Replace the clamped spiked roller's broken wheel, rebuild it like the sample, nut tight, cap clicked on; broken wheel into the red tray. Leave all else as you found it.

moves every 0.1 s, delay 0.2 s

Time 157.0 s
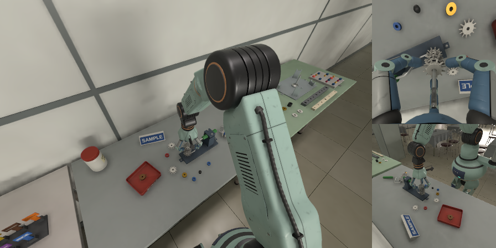C547 R503662364500600500405500530051t500467635i529517634m471517635e525535311

hold
R500495500
R500489500
R500479500
R500471500
R500462500
R500458499
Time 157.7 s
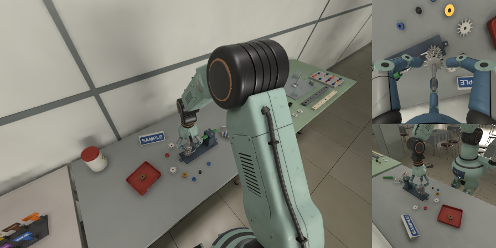C547 R503656364500600500405500530051t500467635i529517634m471517635e526532308

R501468496
R503483489t500504498i496497498m504498498
R506496474
R509503460i496498498m504498498
R511514454i495497499m505497499
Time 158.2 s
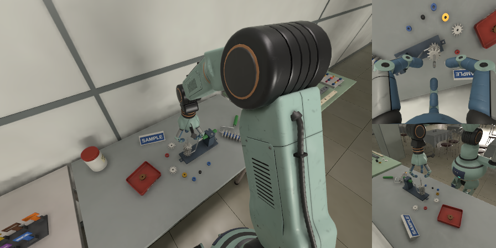C547 R504640360500600501405500530047t500469634i527516633m473516634e530524299

R511525455t500501500i496498500
R509535462i496498500m504498500
R508542468i497498499m504498499
R506548475t500503499i495497498m506497498
R504550481t500501500i499500500m501500500
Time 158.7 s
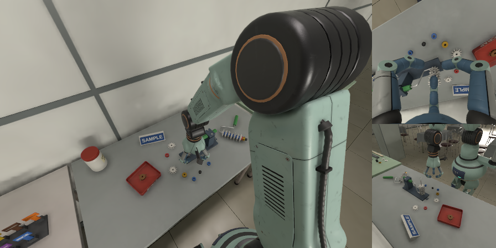C547 R509653338500600501405500530036t500471633i522512632m479512632e531519291

R503547488t500504499i497499499m502499499
R502543493t500501500i501500501m499501501
R501534497t500502500i502501501m498501501
R500525499
R500514500
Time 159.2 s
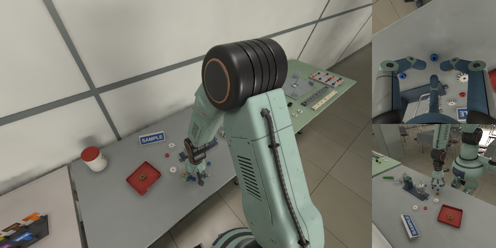C547 R511678330500600500405500530030t500475632i519511632m482511632e524531306

R500505500
R500501500
hold
hold
hold
R500503500
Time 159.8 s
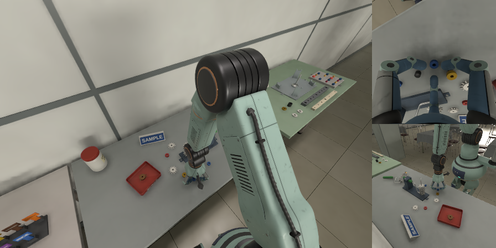C547 R511683330500600500405500530032t500475632i521512632m480512632e522537311

R500506499
R500510499
R500511500
R500509500
R500505500
hold
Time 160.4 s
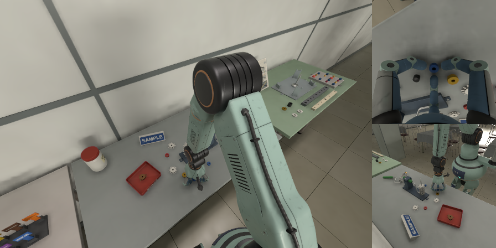C547 R511687330500600500405500530032t500475632i521512632m480512632e520540313

hold
Rt500505500i496498500m504498500
hold
Rt500505500i496498500m504498500
Rt500503500i496498500m504498500
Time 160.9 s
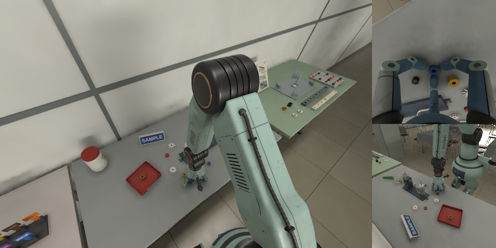C547 R511688330500600500405500530028t500478632i519511632m482511632e520541314

Rt500503500i496498500m504498500
Rt500503500i496498500m504498500
Rt500504500i496498500m504497500
Rt500500499i499499499m501499499
Rt500502498i496497497m504497497
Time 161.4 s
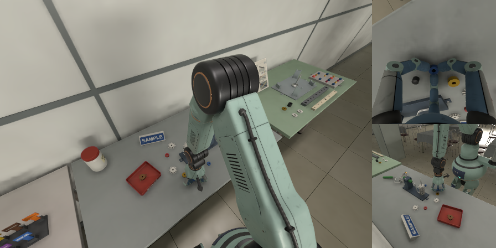C547 R511688330500600500405500530017t500483633i514508633m486508632e520541314

Rt500504496i493496494m507496494
Rt500505497m507496495
Ri493497496
Ri494497497
hold
hold
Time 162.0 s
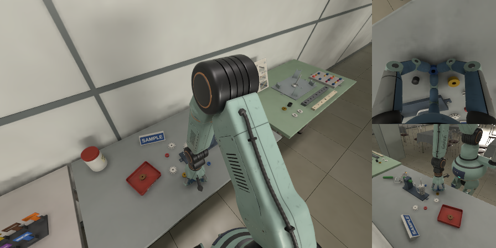C547 R511688330500600500405500530015t500483631i513507631m487508631e520541314

R500494500
R500487500
R500478500
R500471501
R499460505
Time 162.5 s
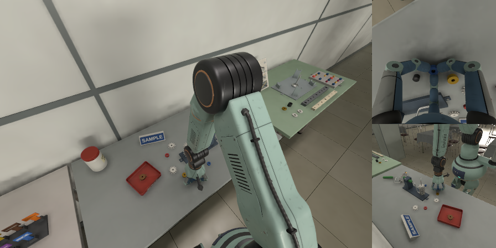C547 R511686330500600500405500530015t500483631i513507631m487508631e521538312

R497453510
R496449516
R495450522
R493452529
R491456536
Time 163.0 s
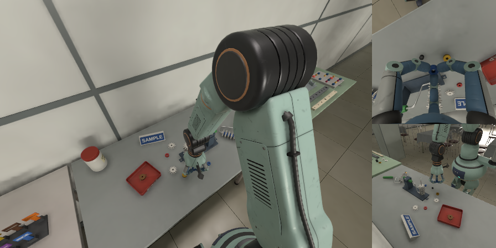C547 R510663334500600501405500530015t500483631i513507631m487508631e528524298

R490465542
R489473545
R489485543
R492498533
R495506520
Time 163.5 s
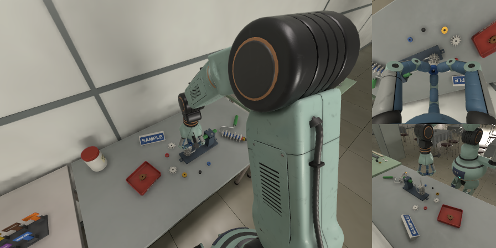C547 R505641354500600500405500530015t500484631i513507631m487508631e531521295

R498507509
R499505503
R500503500
hold
R500500500
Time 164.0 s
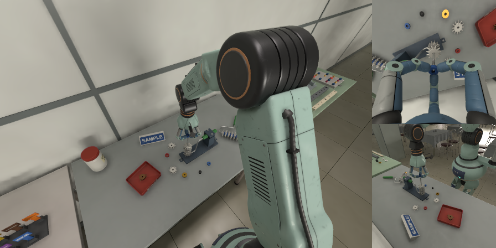C547 R503643364500600500405500530015t500484631i513507631m487508631e529526301

hold
hold
R500502500
R501505500
R501506500
R500506500
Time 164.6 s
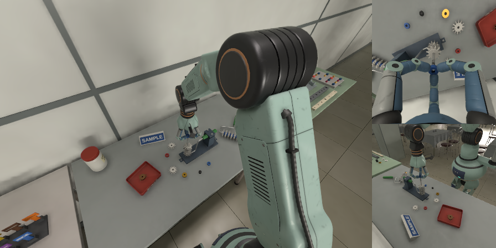C547 R503644364500600500405500530015t500484631i513507631m487508631e529526301

R500507500
R500508500
R500510500
R500513500
R500519500
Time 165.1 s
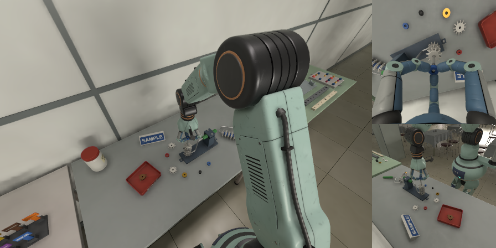C547 R503647364500600500405500530015t500484631i513507631m487508631e528527303

R500522500
R500522500
R500519500
R500513500
R500507500t500503498i495498497m504497497
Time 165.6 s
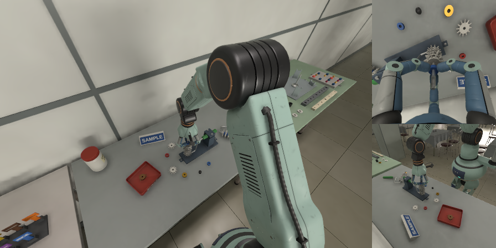C547 R503658364500600500405500530015t500484631i513507631m487508631e526532308

R500503500t500501499i498499499m502499499
R500501500t500499500i501500500m499501500
Rt500497500i503502500m497502500
Rt500495500i504503500m496502500
Rt500493500i506504500m493504500
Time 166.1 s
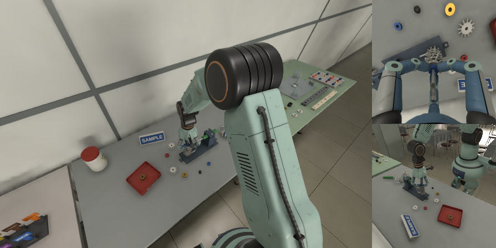C547 R503661364500600500405500530017t500482632i514508632m486508632e526534310

Rt500496501i505503501m495503501
hold
hold
hold
R500496500
R500490500
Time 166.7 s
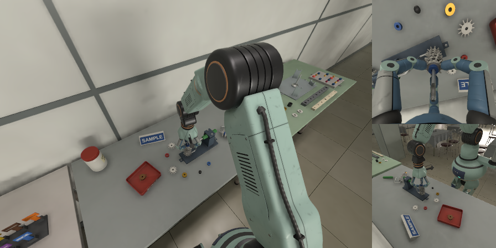C547 R503661364500600500405500530031t500476633i521512632m480512632e526534310

R500482500
R500474500
R500465500
R499463500t500495500i505503500m495503500
R495472503t500492501i507504501m492504501
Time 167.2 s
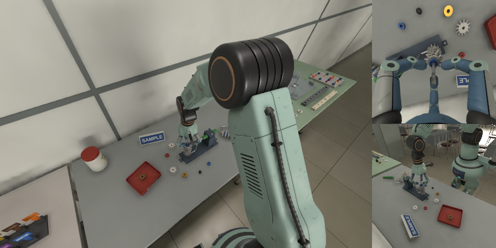C547 R503653364500600500405500530031t500476633i521512632m480512632e527530306

R489485509
R475499520t500496500
R463512529500501500500i502501500
R462529529500505500500
R467542526500510500500
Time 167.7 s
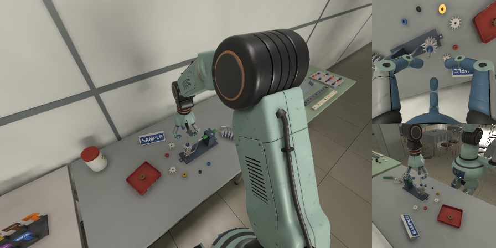C547 R497641368500600500405500530047t500468633i527515633m473516633e526528304

R475552519500513500500
R482557514501515501500
R488555509501514501500
R493550505501513501500
R497540502501510500500
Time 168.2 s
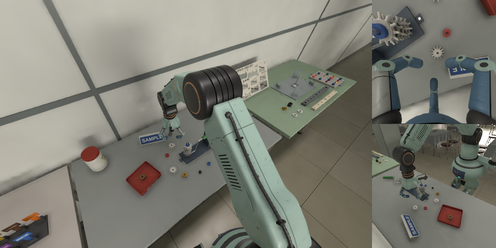C547 R482664380501600499412501547048t500468633i528516633m472516633e515550319

R499530501501507500500
R500516500501504501500
R501507500
R501502500500501500500
hold
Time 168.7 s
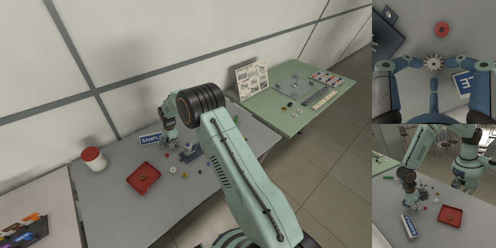C547 R479683382500600500421500561048t500468633i528516633m472516633e511563325

hold
R500502499
R500504498
R500507498
R500509499
